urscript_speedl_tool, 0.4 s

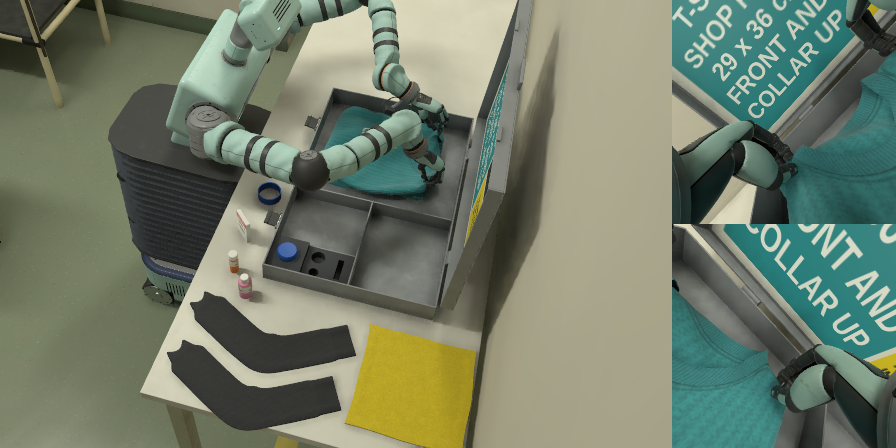R 319 1361 1223, -7 100 2, 96 7 -26, 0, tips 14 37 102, 17 48 105, 4 46 104. L 360 1357 1417, 35 93 -10, -90 37 24, 0, tips 14 -35 102, 18 -49 105, 4 -48 104. Base. Camera 1426, 5 79 62, 100 -6 0

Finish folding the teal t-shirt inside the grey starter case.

speedl(in_tool([0.000, 0.019, 0.042, 0.12, 0.00, 0.00]), a=5) # right
rq_move(255) # right
set_thumb([0.000, 0.000, 0.000]) # right
set_index([0.000, 0.000, 0.000]) # right
set_middle([0.000, 0.000, 0.000]) # right
speedl(in_tool([0.000, -0.002, 0.052, 0.06, 0.00, 0.00]), a=5) # left
rq_move(255) # left
set_thumb([0.000, 0.000, 0.000]) # left
set_index([0.000, 0.000, 0.000]) # left
set_middle([0.000, 0.000, 0.000]) # left
set_base([0.000, 0.000, 0.000])
